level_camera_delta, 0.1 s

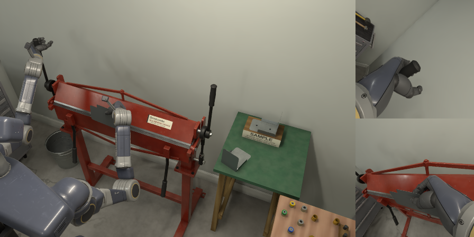R -338 1027 1111, -71 64 29, 40 2 92, 0, tips 15 43 124, 20 53 126, 5 52 124, -13 51 121, -27 50 109. L -674 832 1437, 46 0 89, 89 -1 -46, 40, tips 15 -20 124, 21 -75 125, 4 -74 125, -12 -75 121, -28 -77 109. Base. Camera 1945, 0 69 72, 100 0 0

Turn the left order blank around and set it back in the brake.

R495500486499499502500t504530484i500481491m500493497r501498499l500500500 L518513529500502498499t500498500i500500500m500500500r500500500l501500500 B500500500
